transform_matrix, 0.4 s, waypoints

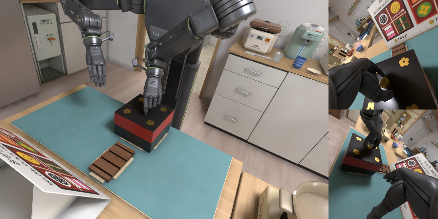R 430 -116 900, 0 0 -100, 57 82 0, 81, tips 13 -10 103, 18 89 104, 4 89 105, -10 90 102, -24 87 86. L 420 102 858, 0 0 -100, -87 -50 0, 23, tips 12 -15 104, 13 -66 105, 6 -36 61, -8 -34 54, -18 -33 48. Base. Camera 927 381 1281, -75 -31 -59, -48 86 17
right matrix: -0.823 0.569 0.000 0.430 0.569 0.823 -0.002 -0.116 -0.001 -0.002 -1.000 0.900; gripper: 0.081; thumb: 0.013 -0.010 0.103; index: 0.018 0.089 0.104; middle: 0.004 0.089 0.105; ring: -0.010 0.090 0.102; little: -0.024 0.087 0.086
left matrix: 0.497 -0.868 0.001 0.420 -0.868 -0.497 0.000 0.102 0.001 -0.001 -1.000 0.858; gripper: 0.023; thumb: 0.012 -0.015 0.104; index: 0.013 -0.066 0.105; middle: 0.006 -0.036 0.061; ring: -0.008 -0.034 0.054; little: -0.018 -0.033 0.048
base: 0.000 0.000 0.000

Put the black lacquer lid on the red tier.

right matrix: -0.827 0.563 -0.002 0.430 0.563 0.827 -0.001 -0.115 0.001 -0.002 -1.000 0.901; thumb: 0.013 -0.010 0.104; index: 0.018 0.088 0.104; middle: 0.004 0.090 0.105; ring: -0.010 0.089 0.102
left matrix: 0.509 -0.861 -0.002 0.420 -0.861 -0.509 0.001 0.116 -0.001 0.001 -1.000 0.893; gripper: 0.021; thumb: 0.013 -0.016 0.104; index: 0.013 -0.062 0.106; middle: 0.006 -0.036 0.062; ring: -0.008 -0.034 0.056; little: -0.017 -0.032 0.050
base: 0.000 0.000 -0.001
